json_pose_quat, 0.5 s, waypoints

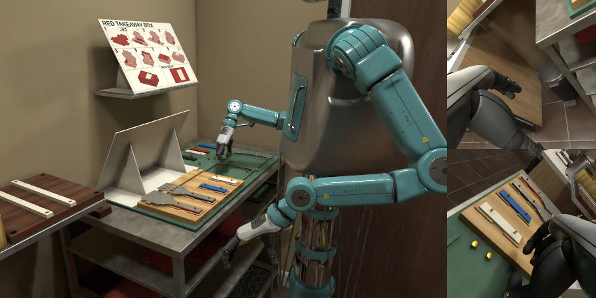R 332 -276 946, 3 -1 -100, 50 87 0, 20, tips 17 23 106, 17 72 107, 6 44 74. L 270 331 904, 0 0 -100, -100 0 0, 96, tips 15 12 123, 21 -106 124, 4 -106 125. Base. Camera 347 1008 1432, -1 -95 -32, -100 1 0
{"right": {"position": [0.332, -0.276, 0.946], "rotation": [0.018, 0.258, 0.966, -0.003], "gripper": 0.020, "thumb": [0.017, 0.023, 0.106], "index": [0.017, 0.072, 0.107], "middle": [0.006, 0.044, 0.074]}, "left": {"position": [0.270, 0.331, 0.904], "rotation": [0.000, 0.707, -0.707, 0.000], "gripper": 0.096, "thumb": [0.015, 0.012, 0.123], "index": [0.021, -0.106, 0.124], "middle": [0.004, -0.106, 0.125]}, "base": [0.000, 0.000, 0.000]}

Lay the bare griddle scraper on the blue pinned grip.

{"right": {"position": [0.234, -0.440, 0.945], "rotation": [0.002, 0.258, 0.966, 0.001], "thumb": [0.017, 0.022, 0.106], "index": [0.016, 0.072, 0.107]}, "left": {"position": [0.270, 0.330, 0.904]}}
